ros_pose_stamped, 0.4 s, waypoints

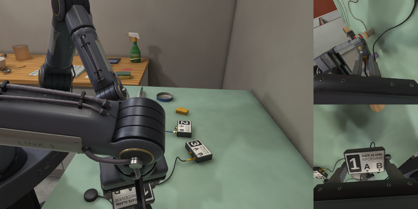R 525 -221 107, -21 35 -91, -87 -50 1, 84. L 507 -192 118, 46 -79 -42, 25 56 -79, 15. Camera 640 -515 467, -18 87 -46, 98 21 1
right_pose: {position: {x: 0.5255, y: -0.2211, z: 0.1066}, orientation: {x: -0.847, y: 0.490, z: 0.181, w: 0.100}}
right_gripper: {position: 0.0844}
left_pose: {position: {x: 0.5065, y: -0.1922, z: 0.1176}, orientation: {x: -0.001, y: 0.841, z: -0.468, w: 0.270}}
left_gripper: {position: 0.0146}

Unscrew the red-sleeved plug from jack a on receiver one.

right_pose: {position: {x: 0.5255, y: -0.2215, z: 0.1069}, orientation: {x: -0.851, y: 0.484, z: 0.178, w: 0.102}}
right_gripper: {position: 0.0724}
left_pose: {position: {x: 0.5060, y: -0.1922, z: 0.1172}, orientation: {x: -0.003, y: 0.841, z: -0.470, w: 0.270}}
left_gripper: {position: 0.0000}
